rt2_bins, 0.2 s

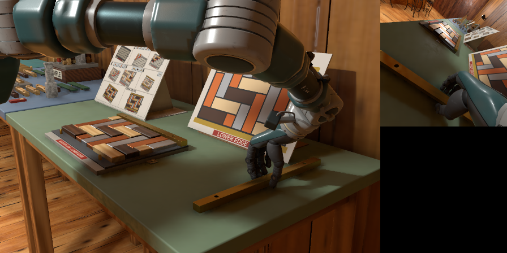R 402 -457 869, 1 2 -100, 42 91 3, 34, tips 15 22 125, 21 71 126, 4 71 125, -13 71 122, -27 74 109. Base. Camera -379 -698 1232, 84 46 -29, 47 -88 -2

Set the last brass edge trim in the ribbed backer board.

0 128 128 127 128 128 128 164 128 128 128 128 128 128 128 128 128 128 128 128 128 128 128 128 128 128
